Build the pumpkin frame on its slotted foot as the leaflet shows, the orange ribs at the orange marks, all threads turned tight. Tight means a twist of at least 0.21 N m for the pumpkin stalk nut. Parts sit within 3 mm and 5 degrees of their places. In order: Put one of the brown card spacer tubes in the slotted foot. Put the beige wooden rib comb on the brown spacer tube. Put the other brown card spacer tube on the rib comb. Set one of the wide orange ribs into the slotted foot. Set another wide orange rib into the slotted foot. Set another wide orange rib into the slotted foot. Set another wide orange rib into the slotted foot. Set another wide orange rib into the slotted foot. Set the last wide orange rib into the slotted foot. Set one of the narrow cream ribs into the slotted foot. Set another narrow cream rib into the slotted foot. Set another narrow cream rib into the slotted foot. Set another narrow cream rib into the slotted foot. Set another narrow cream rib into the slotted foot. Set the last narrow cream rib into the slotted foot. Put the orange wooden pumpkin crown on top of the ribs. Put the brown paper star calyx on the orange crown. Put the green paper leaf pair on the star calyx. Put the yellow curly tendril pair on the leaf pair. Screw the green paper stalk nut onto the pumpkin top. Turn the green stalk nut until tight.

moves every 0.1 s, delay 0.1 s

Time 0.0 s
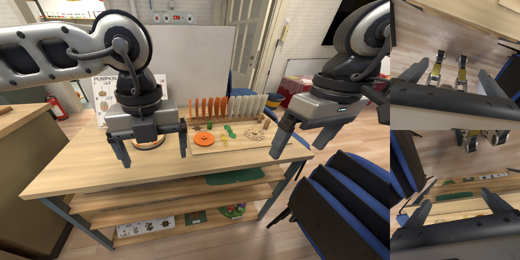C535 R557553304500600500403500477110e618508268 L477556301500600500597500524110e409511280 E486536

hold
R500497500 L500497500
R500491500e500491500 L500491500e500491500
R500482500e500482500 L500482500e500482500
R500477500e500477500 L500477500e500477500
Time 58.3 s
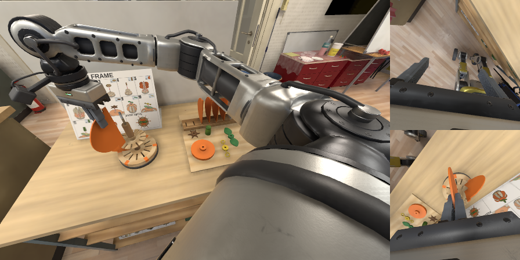C545 R430567323500600499404500529003e499526339 L413553225500600500567500574110e393520159 E452545

hold
R501504501
R501508501
R500510501
R500511501
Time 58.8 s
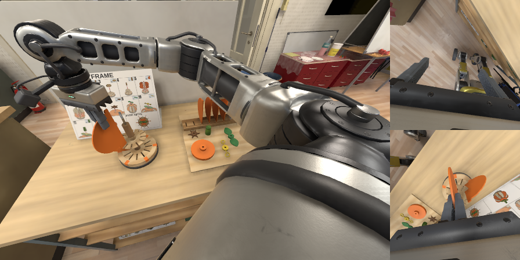C545 R430570323500600499404500529003e499527339 L413553225500600500567500574110e393520159 E452545

R500514500
R500517500
R500520500
R500522500
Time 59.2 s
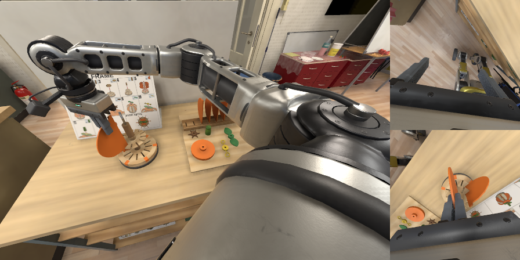C545 R430576323500600499404500529003e500529340 L413553225500600500567500574110e393520159 E452545

R500522500501500500500
R500523500
R500523500
R500522500
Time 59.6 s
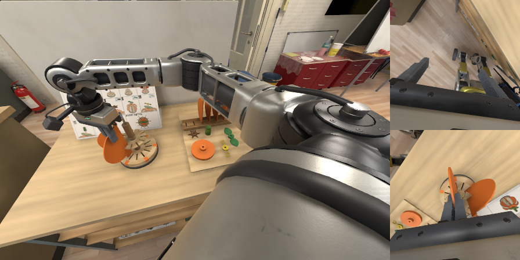C545 R430586323500600500404500529003e500534340 L413553225500600500567500574110e393520159 E452545

R500517501
R500513500
R500506500
R500502500
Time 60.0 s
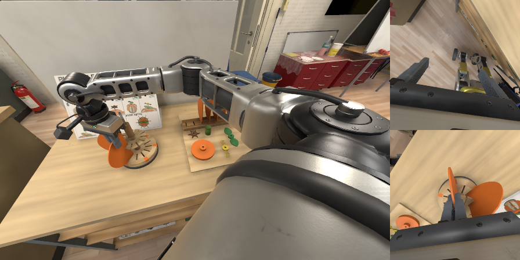C545 R430593323500600500404500529003e500538340 L413553225500600500567500574110e393520159 E452545

hold
hold
R500500500
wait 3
R500500500500500500511
hold
hold
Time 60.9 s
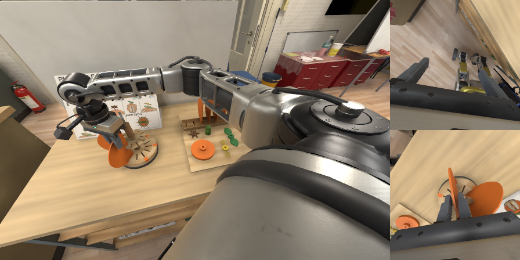C545 R430593323500600500404500529014e500538340 L413553225500600500567500574110e393520159 E452545

hold
hold
hold
R500491500
R500481500
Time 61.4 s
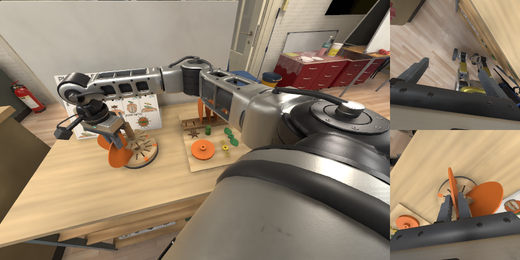C545 R430593323500600500404500529014e500538340 L413553225500600500567500574110e393520159 E452545

R502469501
R506463504500501500500
R516465514500506500500
R528473524499513499500
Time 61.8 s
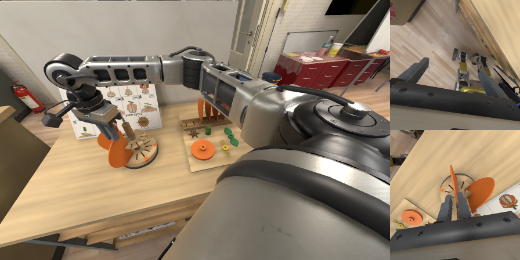C545 R431580324500600500404500529014e501532341 L413553225500600500567500574110e393520159 E452545

R538482534499526499500
R543488538500538500500
R543494537500545500500
R541498535500549500510
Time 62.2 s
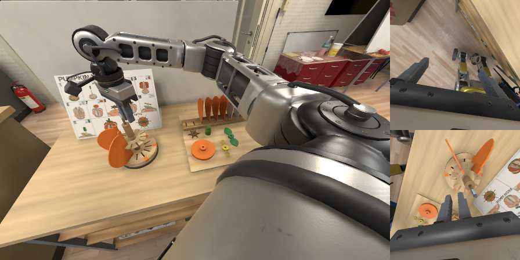C545 R446571337500600500422500562014e517529346 L413553225500600500567500574110e393520159 E452545

R540500535500550499500
R539501535500550499500
R539501535500550500500
R540501535500550500500
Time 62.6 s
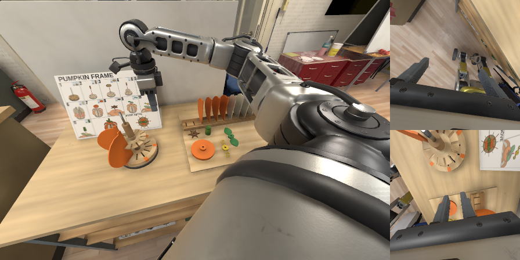C545 R464571353500600500485500599024e535529348 L413553225500600500567500574110e393520159 E452545

R540500534500550500500
R540501534500550499500
R540502535500550499500e526498495
R540504536500549500500e524498495
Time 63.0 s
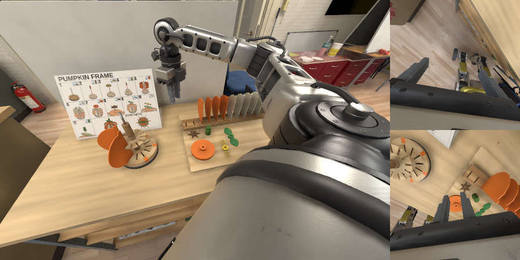C545 R481571368500600500557500582024e549530347 L413553225500600500567500574110e393520159 E452545

R541507536500542500500e522500495
R541510536500533500500e518502495
R534513530500521500500e515503495
R526516522500511499500e509503497
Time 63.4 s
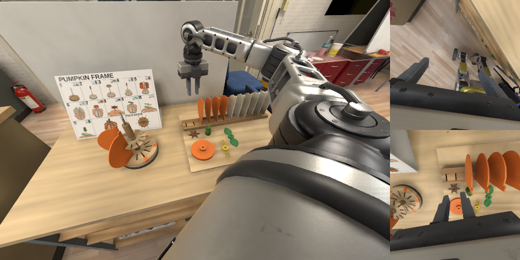C545 R499574384499600499595501532024e559530344 L413553225500600500567500574110e393520159 E452545

R514516513501504499500
R505513505501501500500
R501508501
hold
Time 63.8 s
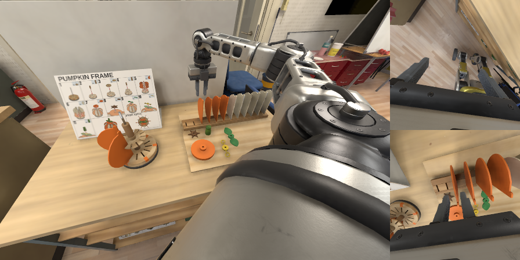C545 R507580390500600500598500522024e561531343 L413553225500600500567500574110e393520159 E452545

R500500500
hold
R500501500
R500507500
R499515500
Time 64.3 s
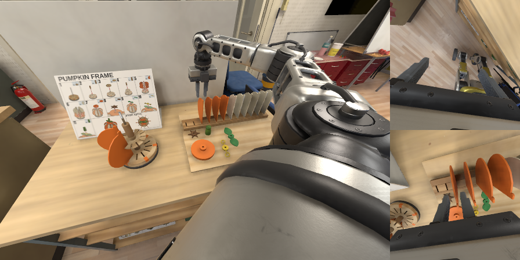C545 R507582390500600500598500522024e561531343 L413553225500600500567500574110e393520159 E452545

R500521500
R500523500
R500518500
R500513500
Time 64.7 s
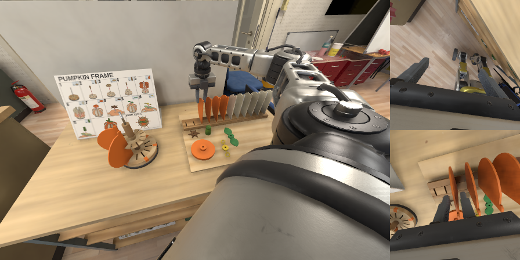C545 R507591390500600500598500522024e561533343 L413553225500600500567500574110e393520159 E452545

R500507500
hold
hold
R500500500500500500476
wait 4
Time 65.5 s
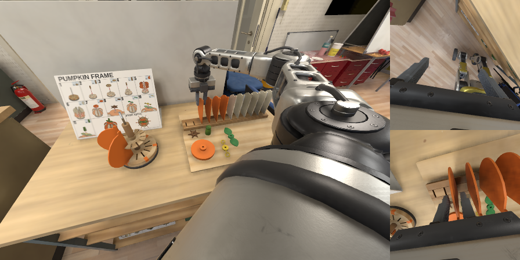C545 R507593390500600500598500522024e561534343 L413553225500600500567500574110e393520159 E452545

hold
hold
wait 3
R500490500
R498481499
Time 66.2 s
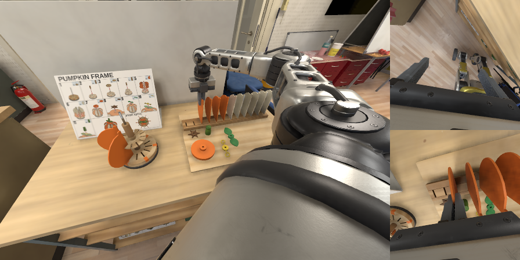C545 R507593390500600500598500522003e561534343 L413553225500600500567500574110e393520159 E452545

R492476496
R482475492
R467476486
R454479480
